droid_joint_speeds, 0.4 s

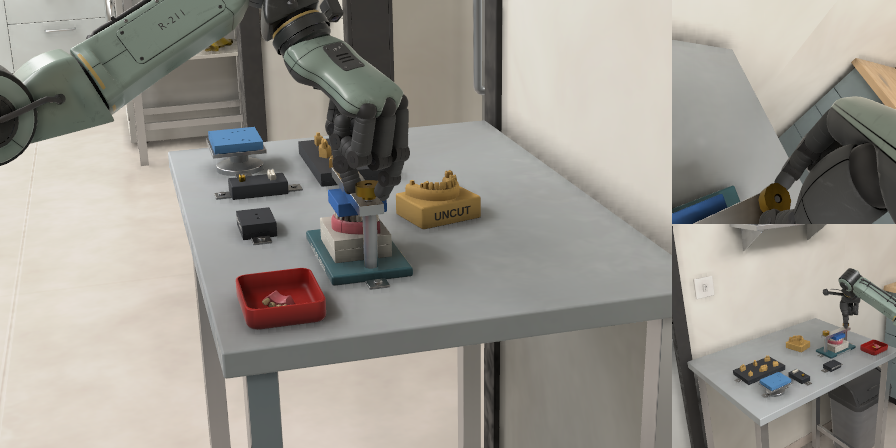R joints -6 35 81 -35 -98 57, 739 -41 114, -1 -2 -100, 47 -88 1, 12, tips 20 33 149, 21 75 150, 9 54 76, -14 52 67. Torso joints 677. Camera 297 -1141 495, 32 88 -34, 93 -36 -4

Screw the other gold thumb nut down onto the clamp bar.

[0.01, 0.01, -0.01, 0.02, 0.00, 0.00, 0.92, -0.003, -0.039, 0.009, -0.004, 0.033, 0.009, 0.000, 0.000, 0.000, 0.000, 0.000, 0.000, 0.000]
